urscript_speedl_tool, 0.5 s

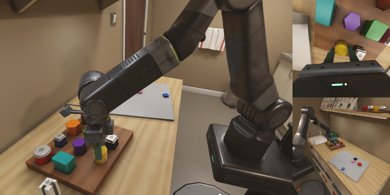R -118 419 370, 0 100 0, -6 0 100, 42. Camera 497, 4 50 87, 100 -8 0

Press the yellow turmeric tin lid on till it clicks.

speedl(in_tool([0.000, 0.000, -0.012, 0.00, 0.00, 0.00]), a=5)
rq_move(132)
